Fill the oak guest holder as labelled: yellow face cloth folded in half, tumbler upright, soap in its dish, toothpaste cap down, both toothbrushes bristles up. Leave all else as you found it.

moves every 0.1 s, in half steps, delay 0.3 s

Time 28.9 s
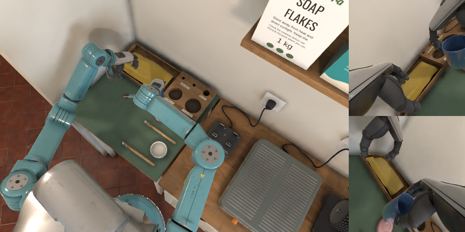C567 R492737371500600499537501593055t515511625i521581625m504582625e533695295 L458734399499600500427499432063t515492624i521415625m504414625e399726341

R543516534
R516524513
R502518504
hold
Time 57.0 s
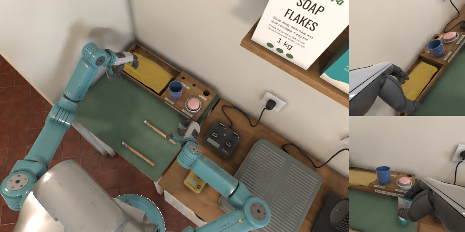C567 R517755341460582541572500570017t515530624i521562626m504563625e571719252 L458734399499600500427499432063t515492624i521415625m504414625e399726341

Rt499500500i500496500m500495500
R500500500t500506498i499495498m500499499
Rt501516495i499491496m500497498
Rt502525490i499486493m500495496
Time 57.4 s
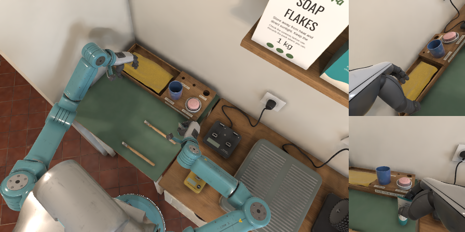C567 R517754341460582542572500570009t516533625i522556627m504558626e571719252 L458734399499600500427499432063t515492624i521415625m504414625e399726341

Rt503524490i499485493m500493496
R500498500t503524491i498484493m501492496
R500488500t503523491m501491496
R501472502
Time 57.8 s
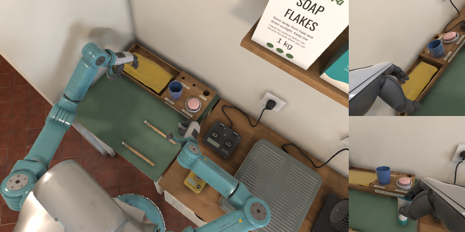C567 R517754341460582541572500570006t515535624i522555626m504558625e571719252 L458734399499600500427499432063t515492624i521415625m504414625e399726341

R508450514499510498500i499483493e498470522
R518434527499522498500
R527428545500534500500
R535432559500542500500
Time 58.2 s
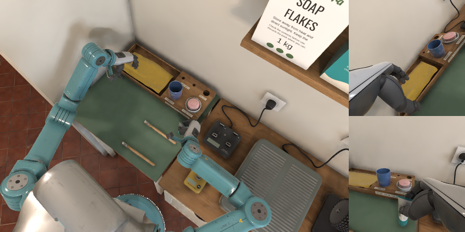C567 R518750342460582542573500569006t515535624i521555626m505558625e571718253 L458734399499600500427499432063t515492624i521415625m504414625e399726341

R542444569500548500500
R545458577500550500500e455474573
R549478581500548500500e448478572
R551494585501548497500e442486568
